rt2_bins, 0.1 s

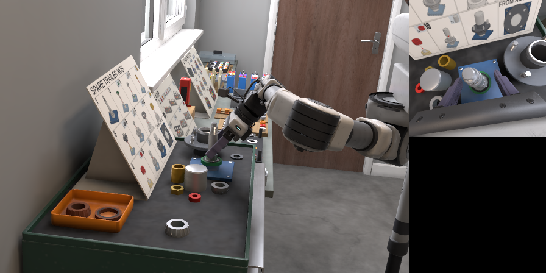R 678 -88 67, 61 0 -79, 1 -100 0, 71. Base. Camera 582 1265 567, 8 -94 -33, -99 -11 7

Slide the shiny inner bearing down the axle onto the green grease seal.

0 128 128 143 128 128 128 91 128 128 128
